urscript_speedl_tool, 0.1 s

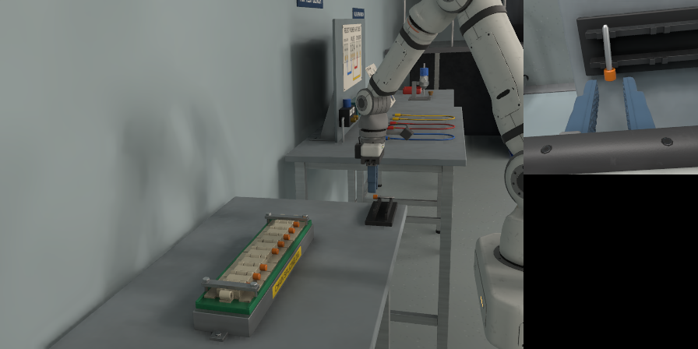R 270 415 1379, 0 100 0, -31 0 -95, 24. Camera 476, -1 26 97, 100 6 0

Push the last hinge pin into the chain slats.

speedl(in_tool([0.000, 0.000, 0.000, 0.00, 0.00, 0.00]), a=5)
rq_move(200)
